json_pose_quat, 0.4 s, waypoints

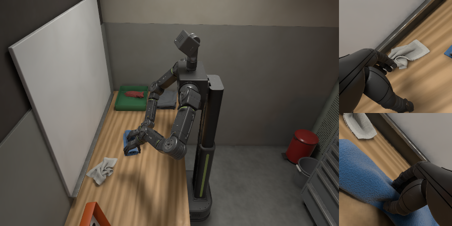R 464 -17 27, 25 5 -97, 95 18 26, 20, tips 12 20 105, 18 52 106, 3 53 106, -10 52 103, -23 76 91. L 413 242 182, 0 -1 -100, -100 -1 0, 70, tips 12 2 104, 18 -81 106, 3 -81 105, -11 -81 102, -23 -80 89. Base. Camera 214 1279 1254, -2 -81 -59, -100 1 2
{"right": {"position": [0.464, -0.017, 0.027], "rotation": [0.083, 0.632, 0.764, 0.101], "gripper": 0.020, "thumb": [0.012, 0.020, 0.105], "index": [0.018, 0.052, 0.106], "middle": [0.003, 0.053, 0.106], "ring": [-0.010, 0.052, 0.103], "little": [-0.023, 0.076, 0.091]}, "left": {"position": [0.413, 0.242, 0.182], "rotation": [0.003, 0.710, -0.704, 0.005], "gripper": 0.070, "thumb": [0.012, 0.002, 0.104], "index": [0.018, -0.081, 0.106], "middle": [0.003, -0.081, 0.105], "ring": [-0.011, -0.081, 0.102], "little": [-0.023, -0.080, 0.089]}, "base": [0.000, 0.000, 0.000]}

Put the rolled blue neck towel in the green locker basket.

{"right": {"position": [0.469, -0.016, 0.026], "rotation": [0.083, 0.635, 0.762, 0.100], "gripper": 0.002, "thumb": [0.012, 0.023, 0.104], "index": [0.018, 0.042, 0.105], "middle": [0.003, 0.044, 0.105], "ring": [-0.011, 0.043, 0.102]}, "left": {"gripper": 0.069, "thumb": [0.013, 0.002, 0.105], "index": [0.018, -0.080, 0.106], "little": [-0.023, -0.079, 0.090]}}
